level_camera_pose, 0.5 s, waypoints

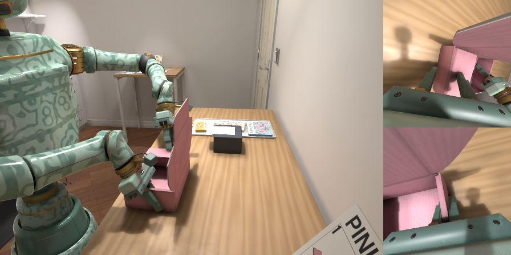R -103 453 510, 52 85 -9, -18 0 -98, 9. L -83 394 734, 13 85 -51, -17 -49 -85, 50. Base. Camera 474, -1 40 92, 100 3 0
R474613378552585491482500402009 L479599433513585449483451415050 B500500500

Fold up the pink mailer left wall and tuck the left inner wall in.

R474615377554584492482502402006 L481607425544588481482488402033
